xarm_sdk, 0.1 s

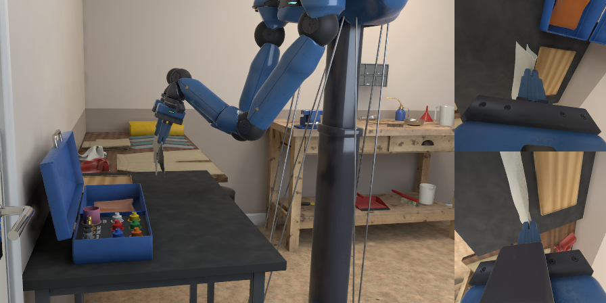R 480 -325 194, 31 0 -95, 95 0 31, 2. L 485 -146 193, 30 0 -95, 95 0 30, 2. Base. Camera 642 1483 455, -23 -96 -18, -97 23 3
right.set_servo_cartesian([480.4, -324.6, 194.2, 162.0, -0.2, 90.2])
right.set_gripper_position(19)
left.set_servo_cartesian([484.8, -145.9, 193.3, 162.6, 0.0, 90.2])
left.set_gripper_position(19)
base.move(0.0, 0.0, 0.0)

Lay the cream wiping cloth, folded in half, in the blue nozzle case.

right.set_servo_cartesian([484.6, -318.5, 197.6, 161.4, -0.3, 90.2])
right.set_gripper_position(0)
left.set_servo_cartesian([488.5, -139.3, 197.3, 161.6, -0.1, 90.3])
left.set_gripper_position(0)
